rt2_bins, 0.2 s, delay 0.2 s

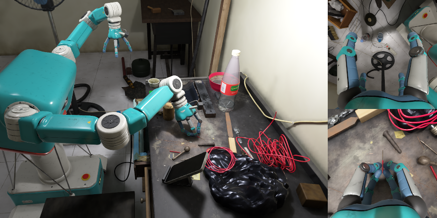R 721 -229 15, 43 -38 -82, -90 -13 -41, 9, tips 0 -12 123, 12 0 123, 0 11 123, -11 0 123. L 391 341 146, 0 0 -100, 0 -100 0, 126, tips 0 73 123, 73 0 123, 0 -73 123, -73 0 123. Camera 528 -922 647, 8 81 -59, 100 -10 0

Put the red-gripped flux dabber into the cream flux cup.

0 128 129 128 128 128 128 255 128 128 128 128 128 128 128 128 128 128 128 128 128 128 128 128 128 128 0 128 128 128 128 128 128 128 128 128 128 128 128
